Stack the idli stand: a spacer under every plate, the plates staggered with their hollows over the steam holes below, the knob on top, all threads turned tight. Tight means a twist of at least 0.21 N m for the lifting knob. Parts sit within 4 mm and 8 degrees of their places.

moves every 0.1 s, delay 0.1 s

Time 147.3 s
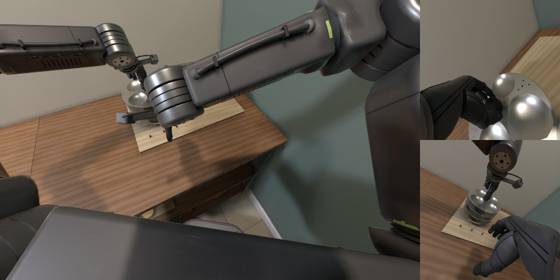C556 R470581316483598496481500598064t512501605i518577605m503577605r489578602l477577591e555519302 L437589370500600500527500404023t516479604i520443605m504444604r492466549l482465544e391530295

L501506499500527500500t500473490r499499499
L501506499499527500500
L502506499499527500500
L502505499500527500500
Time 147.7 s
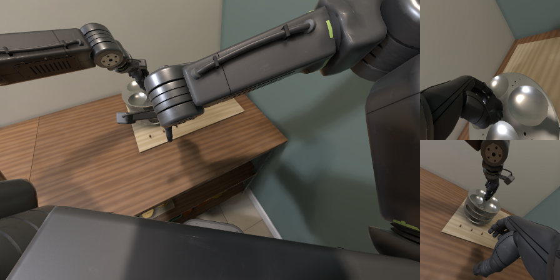C556 R470581316483598496481500598064t512501605i518577605m503577605r489578602l477577591e555519302 L437589371500600500497500400023t518479604i520443605m504445604r491465547l482465543e386534291

L502505498500527500500t495473490r500499500
L502505498500527500500
L502505498500526500500
L502505498500526500500e500504501
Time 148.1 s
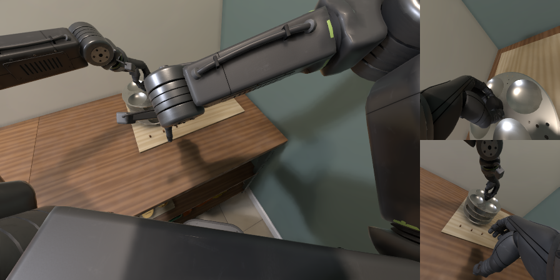C556 R470581315483598496481500598064t512501605i518577605m503577605r489578602l477577591e555519302 L437589370500600500468500405022t521479604i520442605m504445604r491464547l482465543e384537289

L501505498500521500500t492474490m501510496
L501505498500514500500
L501505498t489474491
hold
